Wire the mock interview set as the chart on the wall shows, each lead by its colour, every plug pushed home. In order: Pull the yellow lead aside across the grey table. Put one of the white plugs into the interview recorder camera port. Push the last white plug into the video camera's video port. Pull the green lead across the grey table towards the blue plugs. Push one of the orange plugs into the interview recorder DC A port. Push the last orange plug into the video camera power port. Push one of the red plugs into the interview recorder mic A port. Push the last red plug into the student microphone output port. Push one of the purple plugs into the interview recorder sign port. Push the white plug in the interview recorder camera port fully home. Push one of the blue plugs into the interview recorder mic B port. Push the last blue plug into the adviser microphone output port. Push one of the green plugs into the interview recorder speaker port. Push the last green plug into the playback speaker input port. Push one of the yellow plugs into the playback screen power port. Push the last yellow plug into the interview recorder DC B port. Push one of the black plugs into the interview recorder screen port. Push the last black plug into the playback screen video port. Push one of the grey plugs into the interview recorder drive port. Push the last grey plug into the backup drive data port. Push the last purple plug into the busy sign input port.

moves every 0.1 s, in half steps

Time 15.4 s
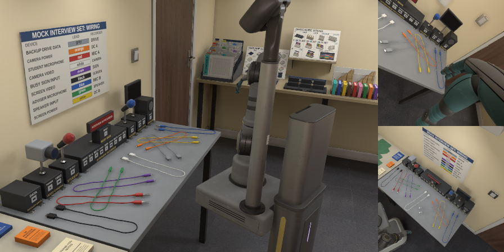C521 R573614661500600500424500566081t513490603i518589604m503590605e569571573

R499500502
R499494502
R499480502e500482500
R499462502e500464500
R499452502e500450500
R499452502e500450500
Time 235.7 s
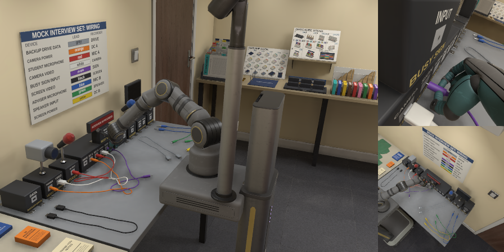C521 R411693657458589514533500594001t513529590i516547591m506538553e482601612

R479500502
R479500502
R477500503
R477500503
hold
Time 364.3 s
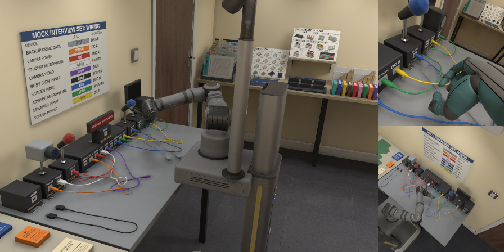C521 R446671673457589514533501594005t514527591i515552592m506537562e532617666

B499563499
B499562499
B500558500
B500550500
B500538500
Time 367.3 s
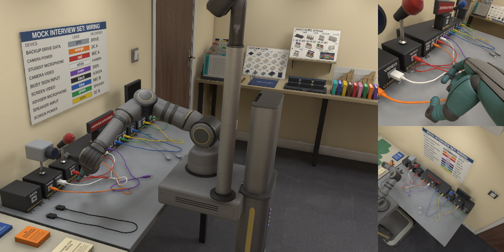C521 R405675555449585515528500596018t514518590i514561592m506537562e462605583

R467538402
R475544423
R481548441499498502500
R488546464
R494540480
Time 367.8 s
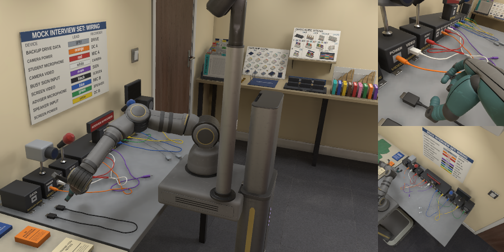C521 R399686537448584514527500596018t514518590i514561592m506537562e457615565

R497524492
R498510499
hold
R501500503
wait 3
R501498503
hold
hold
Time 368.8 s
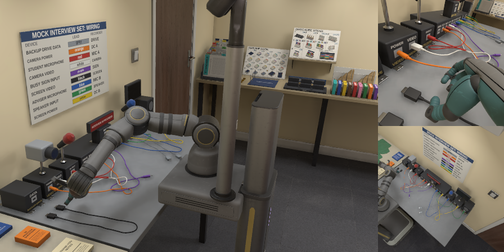C521 R399688537448584514526500596018t514518590i514561592m506537562e457617564

R483504508
R465512515
R452528518502500501500
R453540516
R466548511
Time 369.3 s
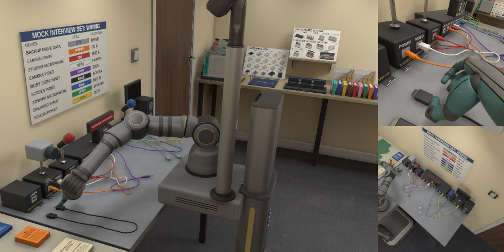C521 R391692539448584515527500596018t514518590i514561592m506537562e457622561

R479548508
R491540505499500502500
R497530503
R499518502
hold
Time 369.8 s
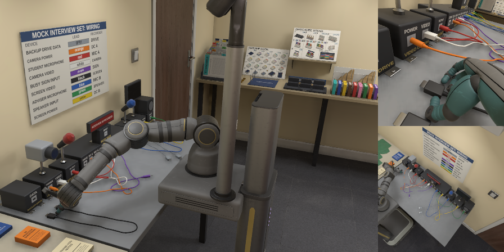C521 R388701540447584515527500596018t514518590i514561592m506537562e457628557

hold
hold
Rt500505500i500495500
hold
Ri500495500
Ri500495500
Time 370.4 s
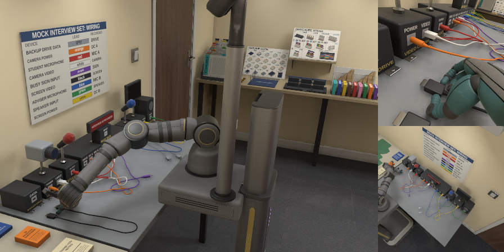C521 R388701540447583515527500596012t514522590i514556592m506537562e457628557

Rt500502500i501495500
Rt500502500i501495500
Rt500501499i501497499
Rt500508496i501492495m500500498
Rt501515493i502486491m500500497
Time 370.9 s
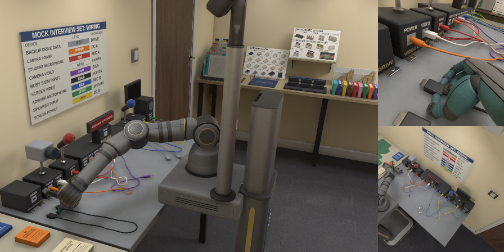C521 R388701540447584515527500596009t515523590i515552591m506537562e457628557

Rt501511495i502489494
Rt500509497i499491495m500500497
R501498503t501506497i495494496
Rm500500497
hold
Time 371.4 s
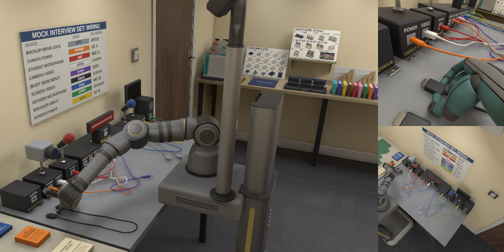C521 R388701540447584515527500596008t515524590i515553591m506537558e457628558

R499496502m500500497
Rt500505498
R502486505m500500498
R505470513
R510452531500502500500m500501498
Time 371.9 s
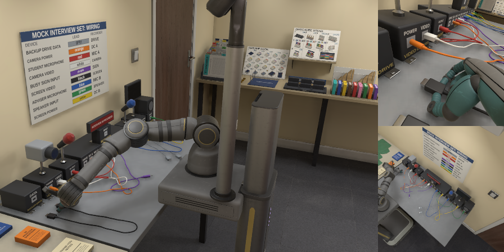C521 R389699541447583515527500596008t515524590i515553591m506537554e457626559

R517438554
R525434581499502497500
R531436606499502497500t501507497i502491496e516430606
R536448624499504497500t501509496i502489495
R541460633t501511495i503488494
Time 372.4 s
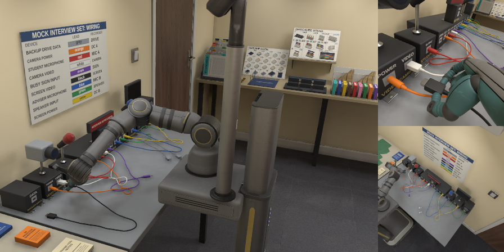C521 R394686559448584515528500596008t515524590i515553591m506538553e459611578

R543472638501504498500t501513494i503486492
R545480639t501515493i502485491
R542488640501504498500t501515492i500484490e558458585
R542492640499504497500t502518491i501482489e563464579
R542496640e566468572
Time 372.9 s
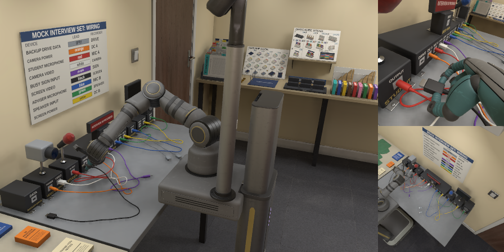C521 R403681587449584516530500595008t515524590i517552592m506538553e471600599

R543496638t502514494i501485492e569468562
R543500638501502498500t501510496i500489495m500500499e568472555
R543502638t501508496i502491496e566478547
R543506638501504498500e564484542
R543506638501504498500e562490539
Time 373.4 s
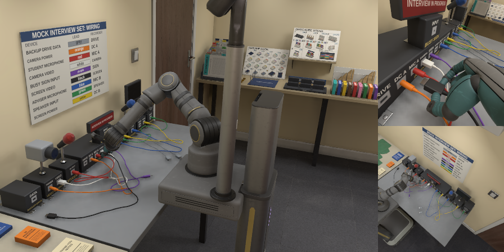C521 R413682622450585517532500595008t516524591i515552592m506538552e487594612

R543512638
R542516635499502497500
R537524627
R530530612500502500500t500510495i501489494m500500501
R520534597500502500500t500512495i502487493e518534528
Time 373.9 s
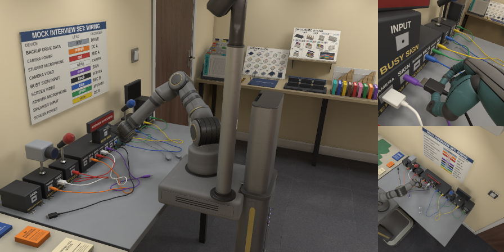C521 R422686651452586517533500594008t516524591i515552592m506538552e497595619

R505532581t500514494i503486492
R489528563t501516492i504484490
R477522542t501518491i504483489
R476514524t501518490i504482488
hold
